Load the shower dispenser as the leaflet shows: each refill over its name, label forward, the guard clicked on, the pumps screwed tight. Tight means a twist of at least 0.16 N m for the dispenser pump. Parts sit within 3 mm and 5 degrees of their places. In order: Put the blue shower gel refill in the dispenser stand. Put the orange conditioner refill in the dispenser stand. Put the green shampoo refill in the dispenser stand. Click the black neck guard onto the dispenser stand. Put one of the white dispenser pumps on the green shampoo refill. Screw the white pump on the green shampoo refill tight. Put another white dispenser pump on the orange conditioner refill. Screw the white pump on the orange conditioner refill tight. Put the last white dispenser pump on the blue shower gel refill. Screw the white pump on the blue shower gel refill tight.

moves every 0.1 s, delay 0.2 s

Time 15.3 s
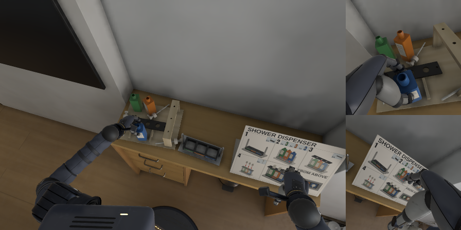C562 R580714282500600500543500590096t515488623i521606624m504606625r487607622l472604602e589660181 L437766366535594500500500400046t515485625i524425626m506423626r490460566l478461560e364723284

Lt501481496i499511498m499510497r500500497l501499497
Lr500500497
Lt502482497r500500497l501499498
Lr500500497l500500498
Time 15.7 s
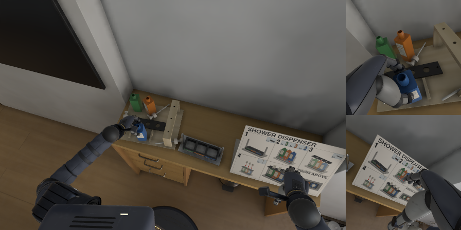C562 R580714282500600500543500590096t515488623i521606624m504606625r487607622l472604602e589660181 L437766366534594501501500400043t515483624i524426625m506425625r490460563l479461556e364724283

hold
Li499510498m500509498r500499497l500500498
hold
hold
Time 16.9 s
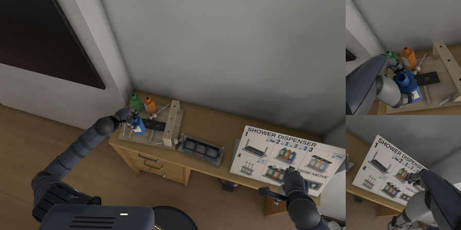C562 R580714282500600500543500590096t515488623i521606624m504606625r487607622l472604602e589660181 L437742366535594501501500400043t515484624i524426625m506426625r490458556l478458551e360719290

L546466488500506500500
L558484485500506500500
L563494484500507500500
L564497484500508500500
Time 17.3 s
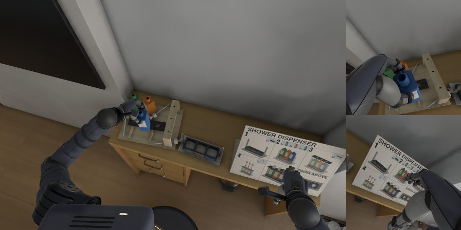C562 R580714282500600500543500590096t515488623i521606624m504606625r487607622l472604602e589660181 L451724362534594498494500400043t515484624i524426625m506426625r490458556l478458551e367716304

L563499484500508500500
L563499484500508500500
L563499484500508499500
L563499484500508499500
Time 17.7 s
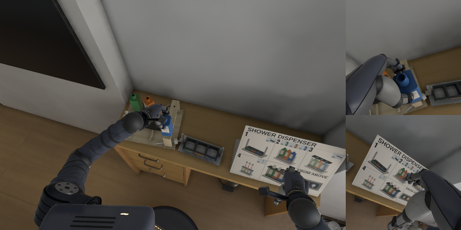C562 R580714282500600500543500590096t515488623i521606624m504606625r487607622l472604602e589660181 L478723354533594494483500401043t515484624i524426625m506426625r490458556l478458551e390722313

L563499484500508500500
L563499484500507500500e550494506
L563502484500507499500e543487510
L559509485500506499500e537487507
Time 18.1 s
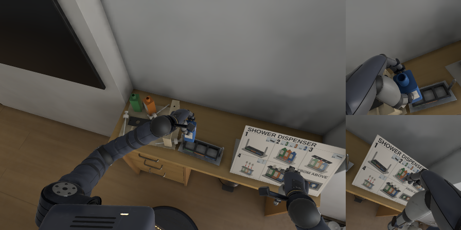C562 R580714282500600500543500590096t515488623i521606624m504606625r487607622l472604602e589660181 L506723346532594490471499404043t515484624i524426625m506426625r490458556l478458551e413723316

L547527488500505499500e526498497
L533544491500503499500e513508487
L516556495e499515483
L504556499
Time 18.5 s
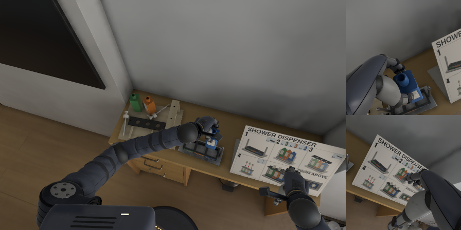C562 R580714282500600500543500590096t515488623i521606624m504606625r487607622l472604602e589660181 L527728340531594487464500407043t515484624i524426625m506426625r490458556l478458551e429719317

L497547500500500499500
L497532500
L498516500
hold
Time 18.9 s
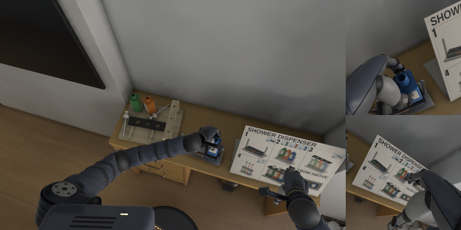C562 R580714282500600500543500590096t515488623i521606624m504606625r487607622l472604602e589660181 L531752339532594487462500407043t515484624i524426625m506426625r490458556l478458551e428724311

hold
hold
hold
hold
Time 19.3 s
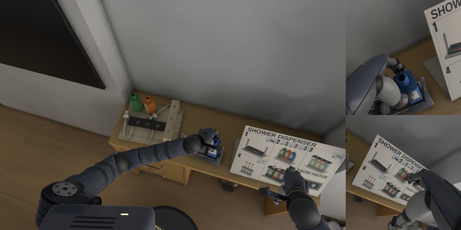C562 R580714282500600500543500590096t515488623i521606624m504606625r487607622l472604602e589660181 L531755339532594487463500407043t515484624i524426625m506426625r490458556l478458551e427726309

L499499500
L499500500
hold
hold
hold
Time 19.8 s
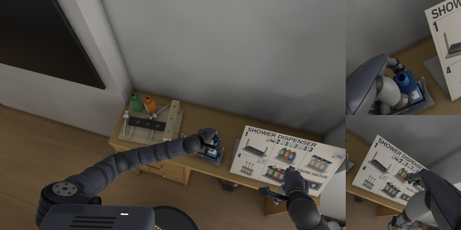C562 R580714282500600500543500590096t515488623i521606624m504606625r487607622l472604602e589660181 L531755339532594487463500407043t515484624i524426625m506426625r490458556l478458551e427726309

L500499501
L500500503500500501500
L500502503
L500504501
L500505500
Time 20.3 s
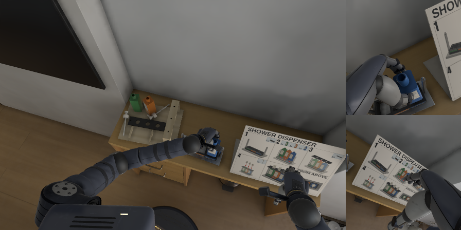C562 R580714282500600500543500590096t515488623i521606624m504606625r487607622l472604602e589660181 L531755339532594487463500407043t515484624i524426625m506426625r490458556l478458551e427725310

L499504500
L499504500
L499505500501500500500
L500505499
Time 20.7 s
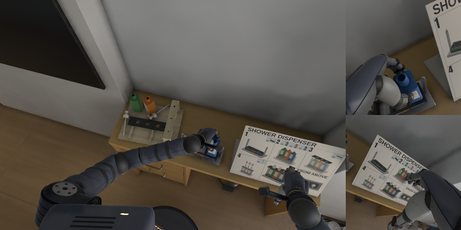C562 R580714282500600500543500590096t515488623i521606624m504606625r487607622l472604602e589660181 L531757340531594487463499407043t515484624i524426625m506426625r490458556l478458551e427726309

L500505499
L500504500
L499504500
L499504500
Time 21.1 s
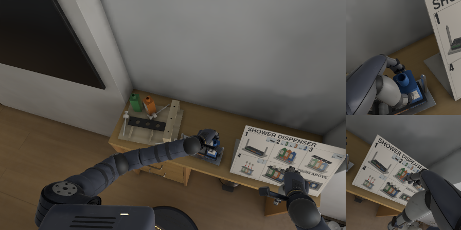C562 R580714282500600500543500590096t515488623i521606624m504606625r487607622l472604602e589660181 L531760340531594488463500407043t515484624i524426625m506426625r490458556l478458551e427726308

L499505500
L500504500
L500504500t500481496r500499500
L500505500
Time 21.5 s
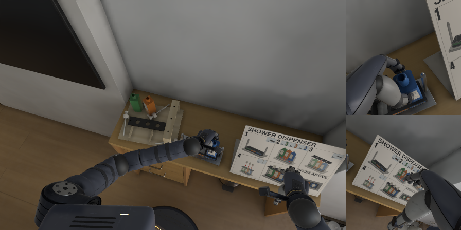C562 R580714282500600500543500590096t515488623i521606624m504606625r487607622l472604602e589660181 L531762340531594488463500407043t515484624i524426625m506426625r490458556l478458551e427727308

L499505500
L499503500
hold
hold
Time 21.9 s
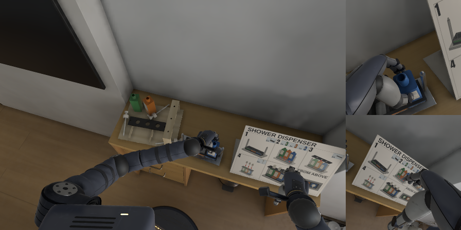C562 R580714282500600500543500590096t515488623i521606624m504606625r487607622l472604602e589660181 L531764340531594488463500407043t515484624i523426625m506426625r490457556l478458551e427727307

hold
L500499500500500500500
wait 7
L499502500t500487498i499507499m500506498
L499503500t500496500i500502500m500502500
L499503500500499501500t500501500i500499500m500499500
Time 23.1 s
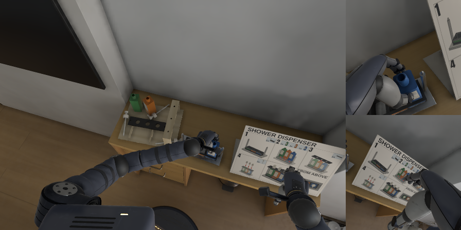C562 R580714282500600500543500590096t515488623i521606624m504606625r487607622l472604602e589660181 L531764340531594488463500407043t515484624i524426625m506426625r490457556l478458551e427727307

Lt500502500i500498500m500498500
Lt500503500i500497500m500497500
Lt500504500i500495500m500495500
Lt500504500i500494500m500494500r500500503l500501501
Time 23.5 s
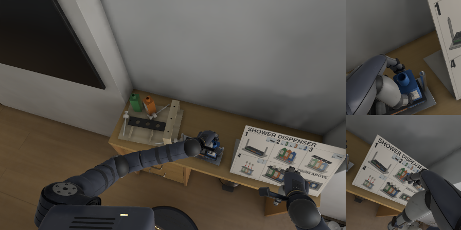C562 R580714282500600500543500590096t515488623i521606624m504606625r487607622l472604602e589660181 L531765340531594488464500407047t515486624i524424625m506424626r490457556l478458551e427727307

Lt500502500r500502506l501502505
Lr500501504l500502504
Lr500502505l501502504
Lr500501504l500501505
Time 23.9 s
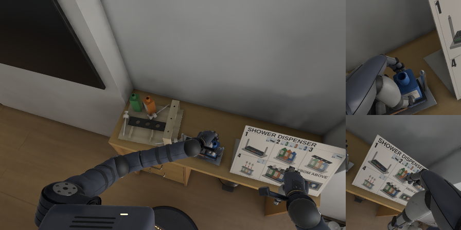C562 R580714282500600500543500590096t515488623i521606624m504606625r487607622l472604602e589660181 L531765340531594488464500407057t515490624i524418625m506418626r490458559l478460553e427727307

Lr500502503
Lt500499500r500500502
hold
L500492500t500508500i500491500m500492500r500500501
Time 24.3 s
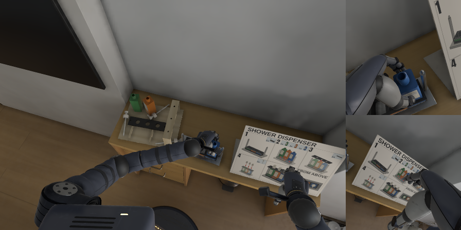C562 R580714282500600500543500590096t515488623i521606624m504606625r487607622l472604602e589660181 L531765340531594488464500407057t515490624i524418625m506417626r490460564l478461559e427727307

L499478501t500509500i500490500m500490500
L491466507500501500500
L478460517500503501500
L464467527500505503500
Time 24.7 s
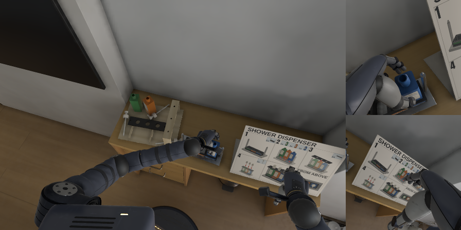C562 R580714282500600500543500590096t515488623i521606624m504606625r487607622l472604602e589660181 L531761340531594488463500407070t515495624i524410626m506411626r490460566l478461560e427727307

L455482534501507504500e463485523
L451494537502509505500e458484521
L449498538502510505500e458482518
L450499538503511506500e460481515
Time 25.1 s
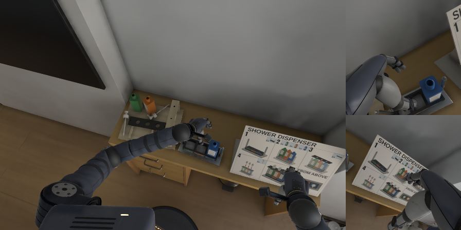C562 R580714282500600500543500590096t515488623i521606624m504606625r487607622l472604602e589660181 L518748350527595487457500410076t515498624i524408625m506408626r490460566l478461560e417722316

L450500538503511506500
L450500538504511506500
L450499538504512506500
L450500538504512506500
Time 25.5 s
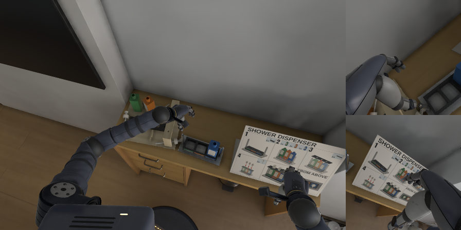C562 R580714282500600500543500590096t515488623i521606624m504606625r487607622l472604602e589660181 L497748367517598488444500417076t515498624i524408625m506408626r490460566l478461560e400714323

L449499538504512505500
L449500537505511505500
L450499537505510504500
L451502536504509504500
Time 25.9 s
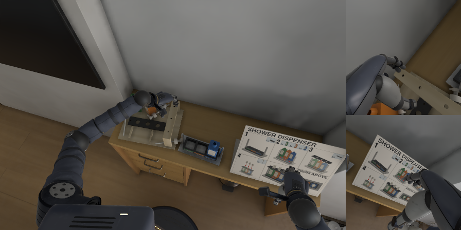C562 R580714282500600500543500590096t515488623i521606624m504606625r487607622l472604602e589660181 L475748384507599492430499429076t515498624i524408625m506408626r490460566l478461560e388706327

L453503535504508503500
L462508528503506502500
L475513518
L488512509501501501500
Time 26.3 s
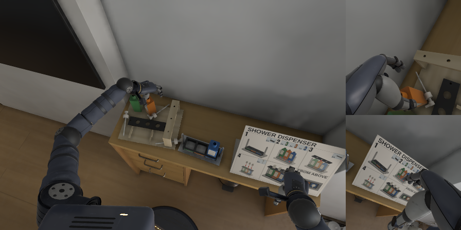C562 R580714282500600500543500590096t515488623i521606624m504606625r487607622l472604602e589660181 L455749401501600498421500439076t515498624i524408625m506408626r490460566l478461560e382700328

L496506503
hold
hold
hold
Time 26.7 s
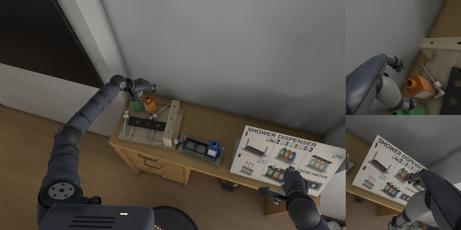C562 R580714282500600500543500590096t515488623i521606624m504606625r487607622l472604602e589660181 L448753406500600500419500441076t515498624i524408625m506408626r490460566l478461560e383700328

L501505500t500494500i500504500m500505500
L502512500
L502518500t500495500i500505500m500505500
L501520501500501501500t500495500i500505500m500505500
